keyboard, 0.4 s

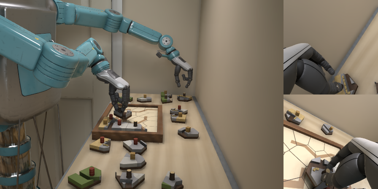R -72 290 970, 4 100 6, 87 0 -49, 1, tips 15 36 124, 16 60 125, 7 44 69. L 206 289 1365, -1 100 -1, -92 0 40, 12, tips 14 -28 125, 15 -65 125, 6 -44 74. Base. Camera 377, 0 24 97, 100 -2 0

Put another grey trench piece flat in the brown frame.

R> x1 L> d7 f13 w11 q1
